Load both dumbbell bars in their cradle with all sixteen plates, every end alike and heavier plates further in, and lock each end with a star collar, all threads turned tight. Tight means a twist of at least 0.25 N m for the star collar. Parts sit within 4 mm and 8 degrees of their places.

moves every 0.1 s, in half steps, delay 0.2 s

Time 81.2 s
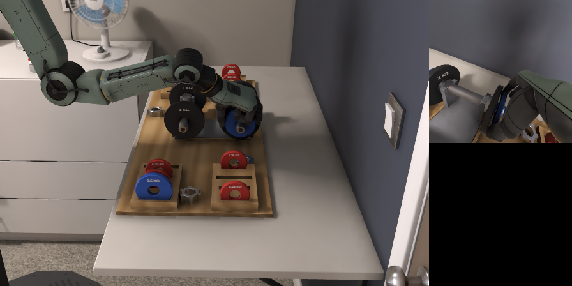C529 R520660580507593536600493498054t518506649i518604650m508554576r486551567e403629571

Rt500499500i500501500
R499496498
Ri500501500
R499498496t501500500i500501500
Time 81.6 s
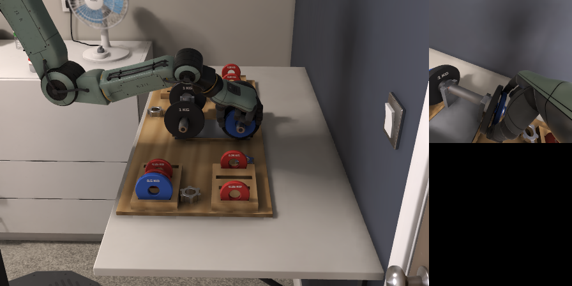C529 R520660580507593536600493498057t518504648i518606650m508554576r486551567e403629570

R499494486t500498500i500503500
R496488473t501494500i501507500m500499504r500499504
R489480450t501493500i501508500m500500507r500498506
R478474433t501496500m500500507r500499506
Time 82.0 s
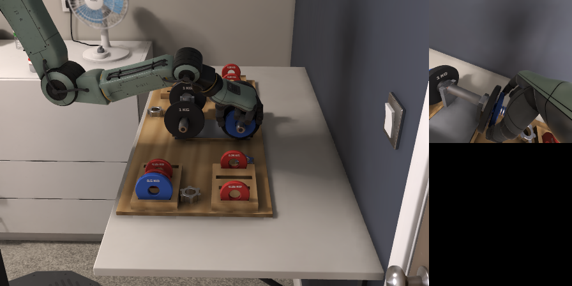C529 R520659578507593536600493499060t518502648i518609650m508554576r486551567e403628570

R464476419500500503500m500500507r500499507
R450478412m500499506r500499506
R442482411500500503500m500499505r500499505
R437488415501500504500
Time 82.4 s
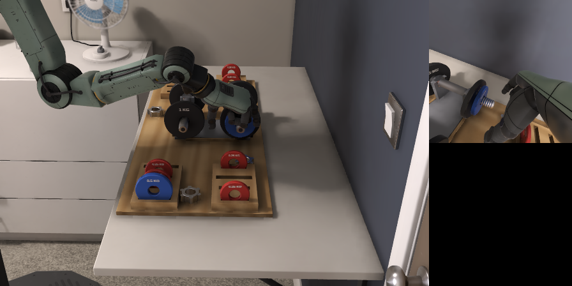C529 R514654562507593536600493498069t519497648i519616650m508553585r487549576e402628566

R434492417
R432494418499500506500m500500501r500500501
R429496421
R427498420
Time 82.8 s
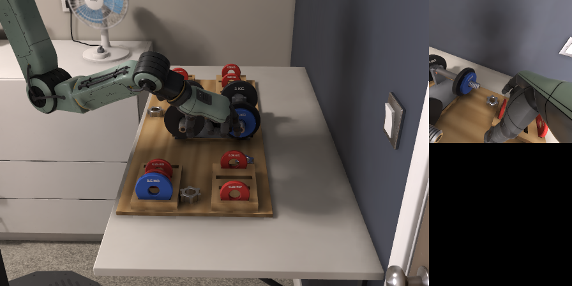C529 R499651543506593536600494498068t519497648i519616650m508553589r487549579e397629560

R427502420501498504500
R425508422499498506500
R428516422499500506500
R430524425499500506500
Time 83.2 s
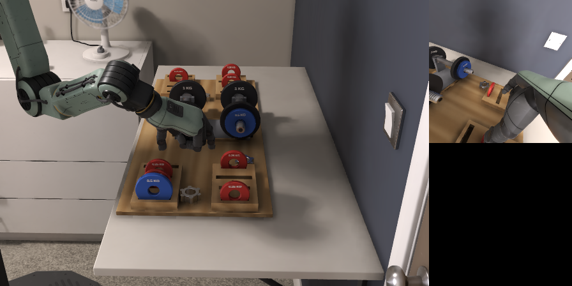C529 R485650527504593536600496498068t519497648i519616650m508553590r487549580e392630556

R444534432
R458542444501500504500
R476548463
R491550482
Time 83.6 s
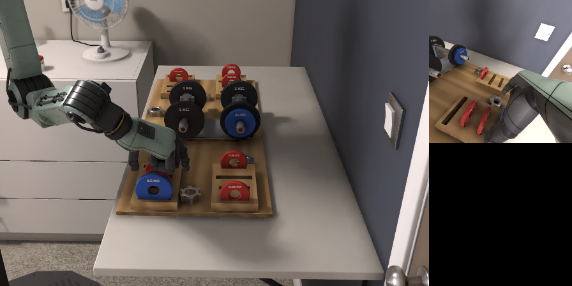C529 R469657509502593536600499498068t519497648i519616650m508553590r487549580e388630551

R498542494
R497530500
R498516501
hold
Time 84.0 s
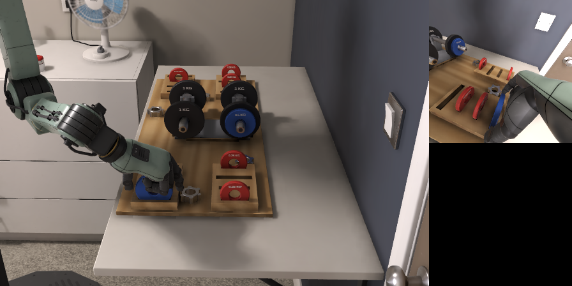C529 R467666505501593537600500498068t519497648i519616650m508553590r487549580e387629549

hold
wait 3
R502500499
hold
hold
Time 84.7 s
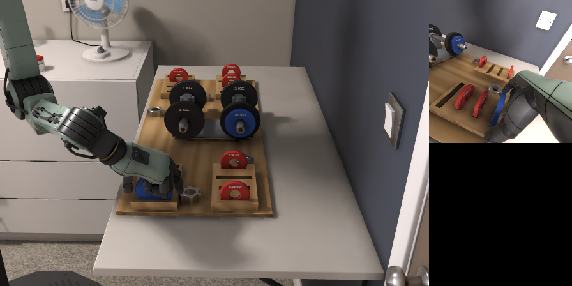C529 R466668506501593536600500498068t519497648i519616650m508553590r487549580e386630550

hold
Rt500505500i500496500
Rt500506500i500495500
Rt500506500i500495500
Rt500506500i501495500
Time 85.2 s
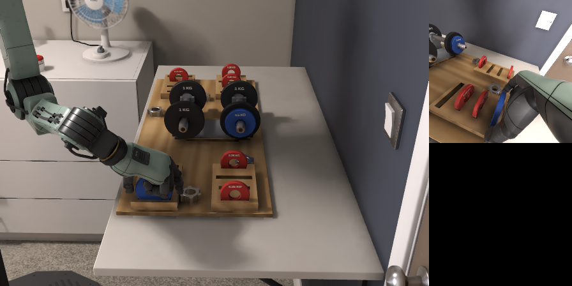C529 R467668505501593536600500498064t519499649i519613650m508553590r487549580e387630550

Rt500506500i501495500
Rt500500501i500495500
Rt500499500i500499500
Rt500513500i500489500m500500498r500500499
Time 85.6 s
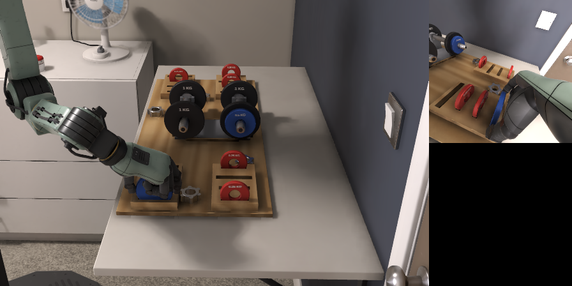C529 R467668505501593536600500498056t520504648i520607650m508553590r487549580e387630550

Rt501526499i502479500m500500496r500500496
Rt502534497i503470498
R500492500m500500496r500500496
R501480502t502533497i503469497m500500496r500500497
R502460503i502469497m500500496r500500497
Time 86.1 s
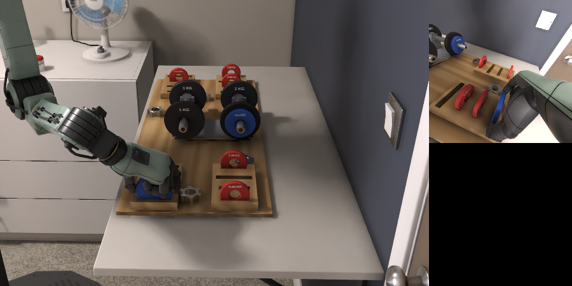C529 R467668505501593536600500498054t519506649i520605650m508553586r487549577e387630550

R502438503m500500496r500500497
R509424511m500500496r500501497
R517424528500498500500
R522440547m500500497r500501497
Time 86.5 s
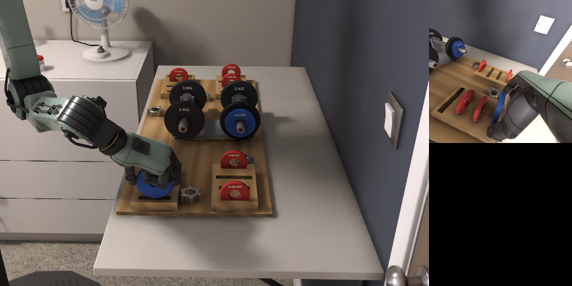C529 R467662506501593536600500498053t519506649i520605650m508553582r487549573e387629549

R525458564
R525478583m500501498r500501497
R522496595
R520512602
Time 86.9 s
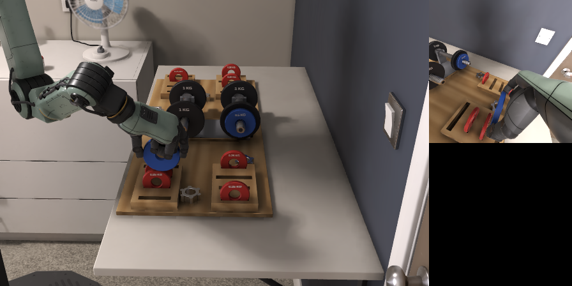C529 R472647516500593536600500499053t519506649i519605650m508553577r487550569e390629551

R517522602
R514530601
R514534598
R513532594
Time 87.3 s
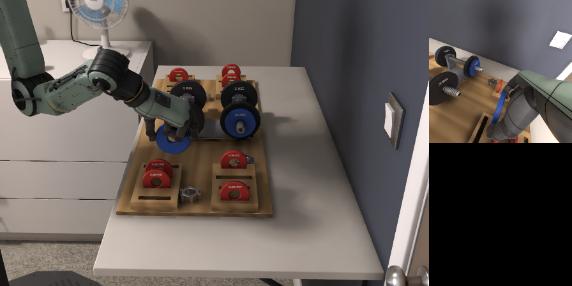C529 R476649535500593536600501499054t519506649i519605650m508554576r487551567e385633562

R510530584
R505524565
R504516540
R503506520
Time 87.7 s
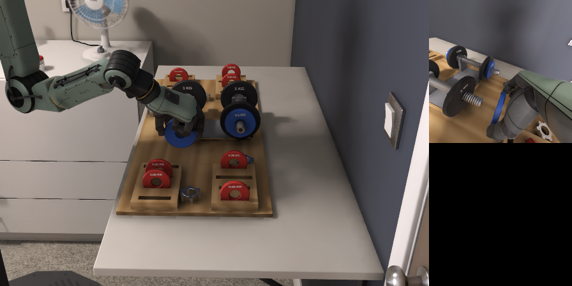C529 R480657559500593536600501499054t519506649i519605650m508554576r487551567e378635571

R502500509
R500498503
hold
hold
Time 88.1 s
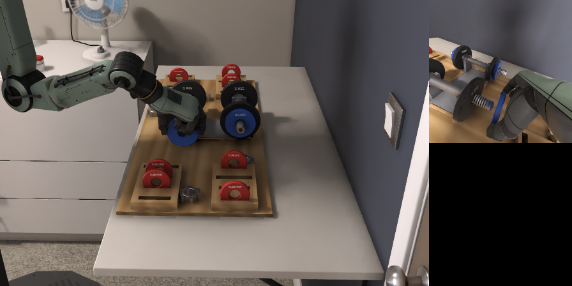C529 R480660565500593536600500499054t519506649i519605650m508554576r487551567e375635573

hold
R498498507
R497498515
R498498520
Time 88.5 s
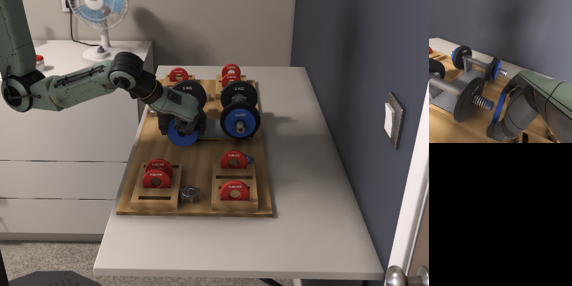C529 R480660565500593536600500499054t519506649i519605650m508554576r487551567e375635574

R499498518
R499498511
hold
hold
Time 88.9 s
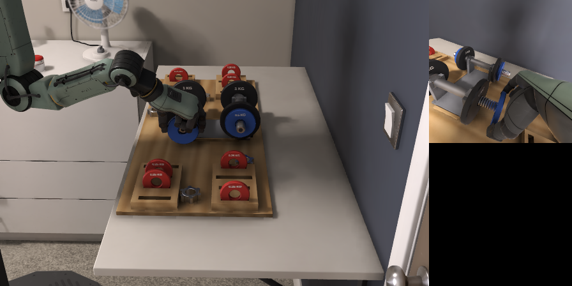C529 R480660569500593536600500499054t519506649i519605650m508554576r487551567e373635575

hold
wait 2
R498498501
hold
hold
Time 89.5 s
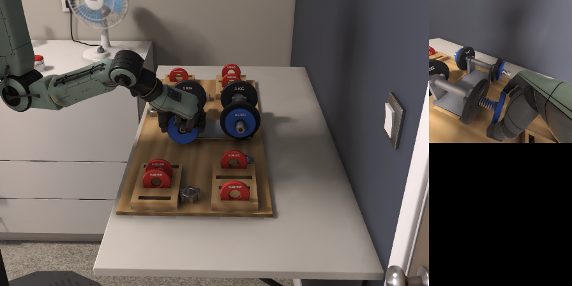C529 R480660569500593536600500499054t519506649i519605650m508554576r487551567e373635575

R499498511
R499498524
R500498536
R500498541
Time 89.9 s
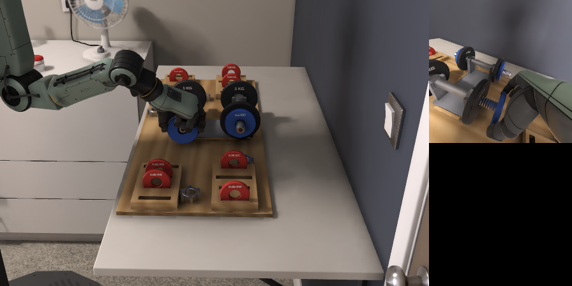C529 R480660570500593536600500499054t519506649i519605650m508554576r487551567e373635575

R499498537
R499498524
R499498511
hold
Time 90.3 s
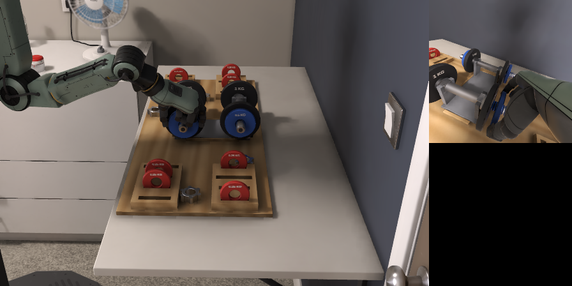C529 R480660579500593536600500499054t519507649i519605650m508554576r487551567e371635576

hold
R499500498t502524499i502476499r500501500
Rt501508500i501492500
R500498497t500499500i500501500r500499500
R499498496r500499500
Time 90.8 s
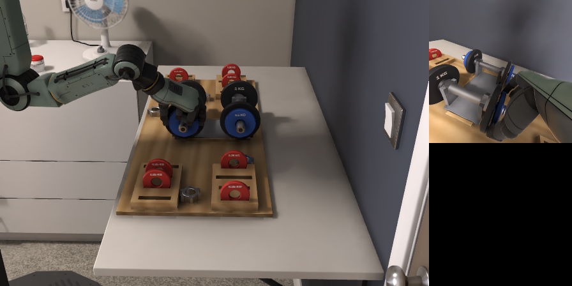C529 R480660580501593536600500499054t519506649i519605650m508554576r487551567e370635576

Rt500499500
R499498496i499500500
R500494487t500497500i500502500
R499488476t500493500i500506500m500499504r500499504
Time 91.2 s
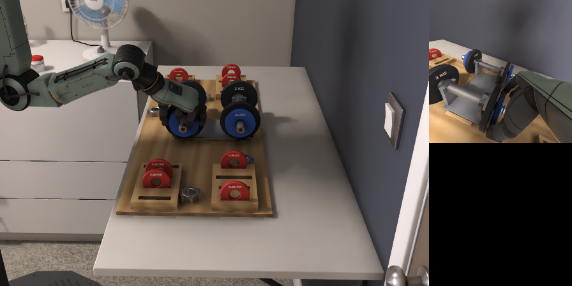C529 R480660579500593536600500499057t519504649i519608650m508554576r487551567e370635576

R497482454t500492500i501509500m500499508r500499506
R495480435t500495500i500505500m500498509r500499506
R490480416498500501500t500499500i500501500m500500507r500499507
R485484407i500499500m500500505r500499506
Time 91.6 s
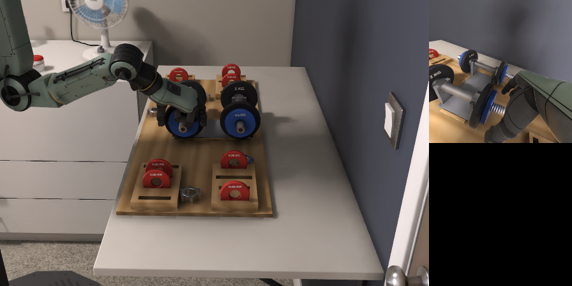C529 R479657572501593536600500499068t519497649i519616650m508552582r487549572e372635575

R481490402497500500500
R478496402496500501500m500500502r500500502
R477500403r500500501
R476506402496500501500
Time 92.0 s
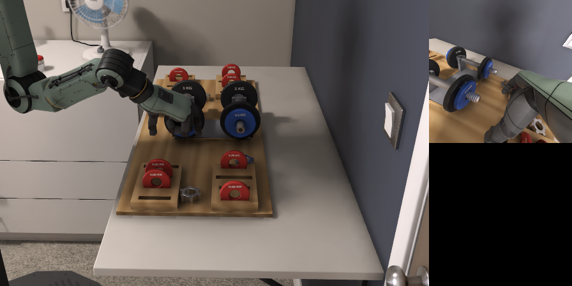C529 R476654551501594535600499498068t519497649i519615650m508552588r487548579e377634571

R475514405496500501500
R475522407494500502500
R478528421
R483534440
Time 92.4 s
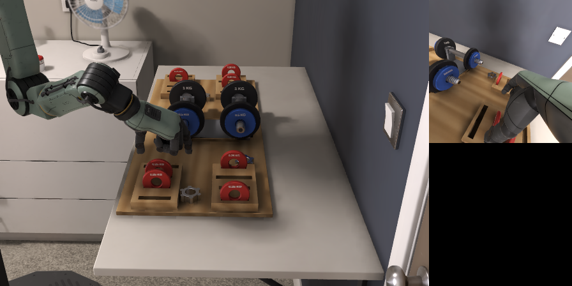C529 R470656529501594533600499499068t519497649i519615650m508552589r487548579e381633564

R488540466
R496540485
R500534497
R500526500
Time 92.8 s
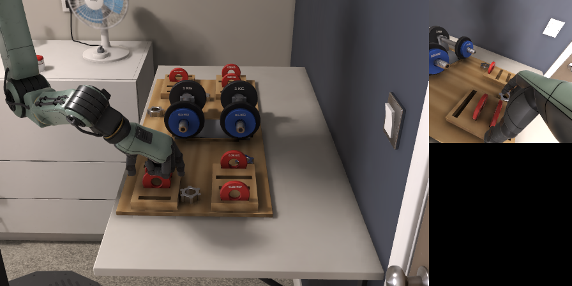C529 R467664517501595532600500499068t519497649i519615650m508552589r487548579e383632559

R498514501
hold
hold
hold
